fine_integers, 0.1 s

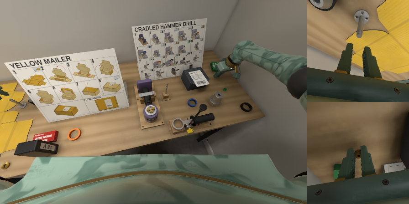R 615 -410 37, 21 5 -98, -27 96 -1, 12. L 430 741 104, 32 28 -91, -67 74 -1, 20. Base. Camera 115 -1 556, 51 -1 -86, -1 -100 0
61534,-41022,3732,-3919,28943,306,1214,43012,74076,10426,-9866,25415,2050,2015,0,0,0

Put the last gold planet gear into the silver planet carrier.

61195,-40367,6452,-6151,28631,565,8,43011,74077,10417,-9866,25415,2050,2015,11,-15,4
